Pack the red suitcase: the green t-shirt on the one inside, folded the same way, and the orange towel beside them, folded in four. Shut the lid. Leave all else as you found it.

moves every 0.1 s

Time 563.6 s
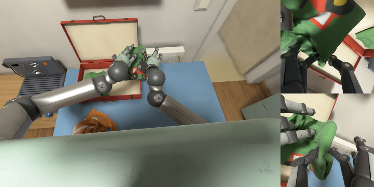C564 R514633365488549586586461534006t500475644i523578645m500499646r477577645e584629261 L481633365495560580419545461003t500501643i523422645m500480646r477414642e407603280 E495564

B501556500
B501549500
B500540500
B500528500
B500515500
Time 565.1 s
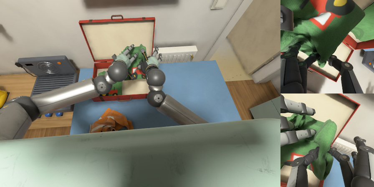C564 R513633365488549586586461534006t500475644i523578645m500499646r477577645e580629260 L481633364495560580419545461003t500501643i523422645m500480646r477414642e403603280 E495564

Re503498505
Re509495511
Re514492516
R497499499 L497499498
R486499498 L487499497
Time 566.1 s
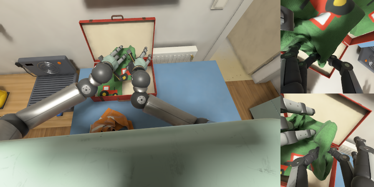C564 R497633363488549586586461534006t500475644i523578645m500499646r477577645e569629268 L464633362495560580419545461003t500501643i523422645m500480646r477414642e396607265 E495564

R470499493e471499506 L471499493
R471499492e472498504 L471500492
R471499491e475496507 L471500491501500501500
R471501490e476495506 L471501490
R472503490e476496501 L472502490
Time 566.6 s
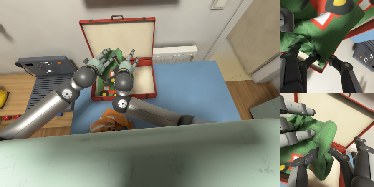C564 R481634359488549586586461534006t500475644i523578645m500499646r477577645e554627271 L448634358495560580419544462003t500501643i523422645m500480646r477414642e390609248 E495564

R474505489e477498497 L473505489
R476507487e480498497 L476507488
R480508487e487496503 L481508488
R487507488e494496506 L487508488
R493509490e498498503 L492509489
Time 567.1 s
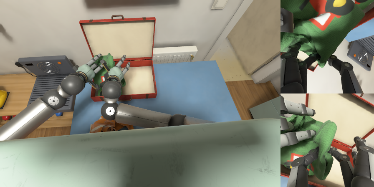C564 R470638353488549586586461534006t500475644i523578645m500499646r477577645e546625271 L438638352495560580419544462003t500501643i523422645m500480646r477414642e383604237 E495564

R496509490e500500501 L496509490
R497509490e501500500 L498510490
R498510491e501501498 L498510491
R499511492e501502494 L499511492
R500510493e500504491 L499511493
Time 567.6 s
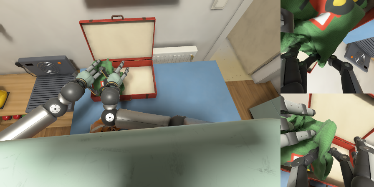C564 R468644349488549586586461534006t500475644i523578645m500499646r477577645e546626270 L436644348495560580419544462003t500501643i523422645m500480646r477414642e380602233 E495564

R500510493e500504490 L500510493
R500509494 L500509494
R500507495 L501507495
R501504497
hold
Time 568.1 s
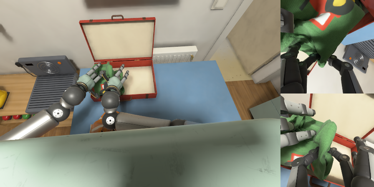C564 R468648347488549586586461534006t500475644i523578645m500499646r477577645e546627267 L435648346495560580419544462003t500501643i523422645m500480646r477414642e381603231 E495564

hold
L501499499
hold
R501498499
R502498499
L502498499
hold
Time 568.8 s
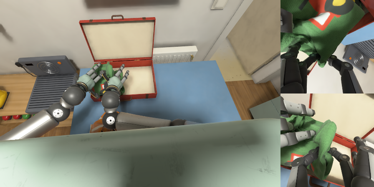C564 R468648347488550586586461534006t500475644i523578645m500499646r477577645e547627267 L435648346495560580419544462003t500501643i523422645m500480646r477414642e381603231 E495564

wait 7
R501499500
R500500503 L500500502
R499501505 L499502505
R498503507 L498503508
R498504508 L498504508
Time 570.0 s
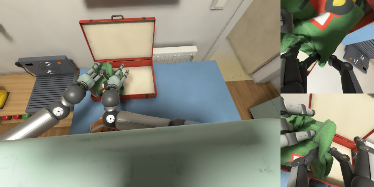C564 R467649349488550586586461534006t500475644i523578645m500499646r477577645e546627268 L435649348494560580419544462003t500501643i523422645m500480646r477414642e381603233 E495564

R498504507e500498507 L499505507
R499505507e501497509 L499505507
R500507507e501498507 L499506506
R499508505e500499503 L499507505
R499510503 L500510503
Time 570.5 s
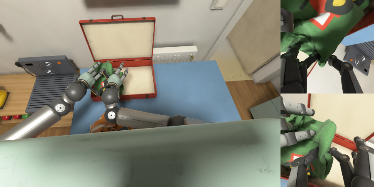C564 R466653353488549586586461534006t500475644i523578645m500499646r477577645e546626270 L433653352495560580419544462003t500501643i523422645m500480646r477414642e383605234 E495564

R500511501 L500512501
R501513500 L501514500
R501515501 L501515501
R501515501 L500514501
R500513502 L501513502
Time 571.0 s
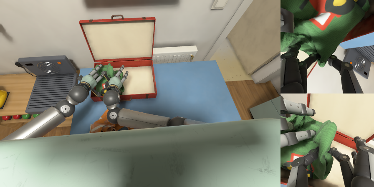C564 R466661354488549586586461534006t500475644i523578645m500499646r477577645e546626269 L433660353495560580419544462003t500501643i523422645m500480646r477414642e385608235 E495564

R500511503496499501500 L501512503497500499500
R501509504493499501500 L501509504494500499500
R502507506492499500500 L500507506493500499500
R501506507492498500500e503498506 L500505507493500499500
R501504507493498501500e503498506 L501505507493500500500
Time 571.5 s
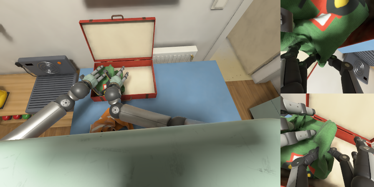C564 R465666357486559580585466540006t500475644i523578645m500499646r477577645e546626270 L433666356496567574420542458003t500501643i523422645m500480646r477414642e388610238 E495564

R502504507493499501500e501498504 L501504507494500500500
R502503507494499500500 L501503507494500499500
R501502506495499500500 L501502506495500499500
hold
R501499500
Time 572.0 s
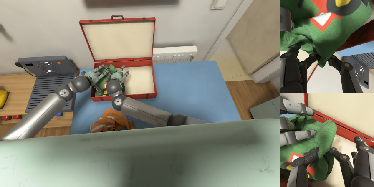C564 R466669361485566573585470544006t500475644i523578645m500499646r477577645e546626271 L433669360496574568420538454003t500501643i523422645m500480646r477414642e391612243 E495564

hold
hold
hold
L501499500
hold
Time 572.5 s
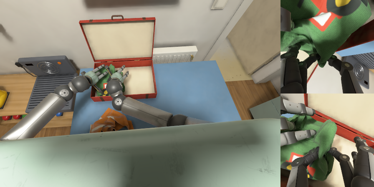C564 R466669361485566573585470544006t500475644i523578645m500499646r477577645e546626271 L433669360496574568420538454003t500501643i523422645m500480646r477414642e391612243 E495564

hold
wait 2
Re502499504
Re508497514
R501499500e514493522
Re516491526
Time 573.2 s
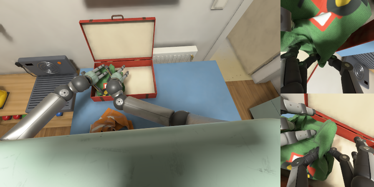C564 R466669361485566574585470544006t500475644i523578645m500499646r477577645e550624276 L433669360496574568420538454003t500501643i523422645m500480646r477414642e391612243 E495564

Re515489525
Re513489524
R500499499499500501500e512488522
R501501501497499501500e507494511 L501502501498500500500
R502504505494499501500t500508498m500490495e501501497 L501505504495500500500
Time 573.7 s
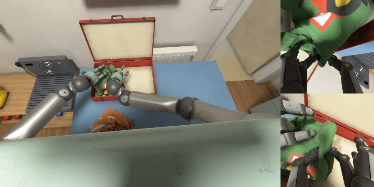C564 R465669361484567573585471545006t500475644i523578645m500499646r477577645e556619288 L433669360496574567420538454003t500501643i523422645m500480646r477414642e392612243 E495564

R503508506491499501500t500506499m500492496 L502507507493500499500
R502509507490499501500 L502508508492501499500
R502510507490498501500 L503509507491501499500
R503510507489498501500t500507498m500491496 L503510507490500499500
R504510507488498501500 L503511507489500499500
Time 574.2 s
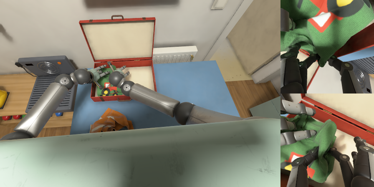C564 R466675365482579559584481551006t500475645i523578645m500499646r477577645e552622282 L434675364498584555420532449003t500501643i523422645m500481646r477414642e400616252 E495564

R503511507487499501500 L503511507489500499500
R503511507487499501500e481495502 L503510507488500499500
R503511506488499501500e482493507 L503511507488500499500
R504510505488499501500 L504510506489500499500
R503508504488500501500 L504508504490500499500
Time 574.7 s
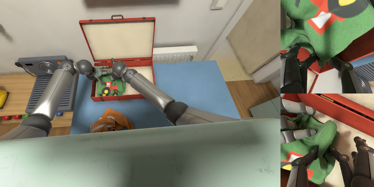C564 R467681368480589540583494556006t500475645i523578645m500499646r477577645e543619282 L435681367500593537421523444003t500502643i523422645m500481646r477414642e411616267 E495564

R502507502491500500500 L503507502491500500500
R502506501493500500500 L502506501493500500500
R503505501495500500500e494490512 L502505501495500500500
R502504501496500500500e496490513 L501504500496500500500
R502503501496500500500e496490512 L502503500496500500500
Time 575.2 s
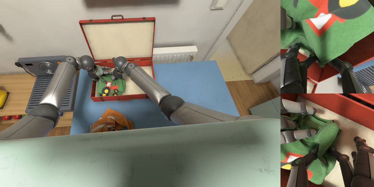C564 R468685370480594526583502556006t500475645i523578645m500499646r477577645e538615287 L436685369501597524421516441003t500502643i523422645m500481646r477414642e416613276 E495564

R502502499496499500500e495491510 L502502500496500500500
R502500499497500500500e497493507
R501500499 L501499499499500500500
R501500499500500500500
R501499499
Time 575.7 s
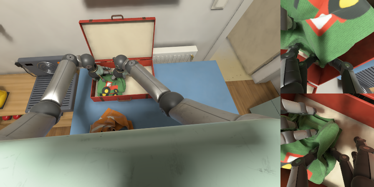C564 R468686370480595522583505556006t500475645i523578645m500499646r477577645e537613289 L436686369502598520421513441003t500502643i523422645m500481646r477414642e418612278 E495564

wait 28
Rm500492496r500501499 Lt500489494i500499500m500520492r500499499
Rt500504499i500507496m500502499r500508496 L502498499t500498497i500492496m500514495r500495496
Rt500499500i500517490m500518501r500517491 Lt500512501i500484490m500504499r500488491
Rt500495500i500517490m500527501r500517490 L503498500t500520501i500483489m500497501r500486489
Ri500513491m500527500r500513491 Lt500521501i500487491m500495501r500488491
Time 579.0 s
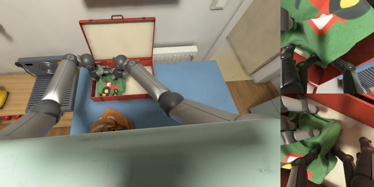C564 R468686370480595522583505556021t500475645i523591638m500513646r477591638e537613289 L436686369502598520421513441010t500511644i523409638m500483645r477404635e418612279 E495564

Rt500494500i500511491m500516500r500510492 Lt500517501i500491493m500494502
Rr500508493 Lt500507501i500494495m500497501
Rt500497500m500501500
Lt500499500i500498499
hold
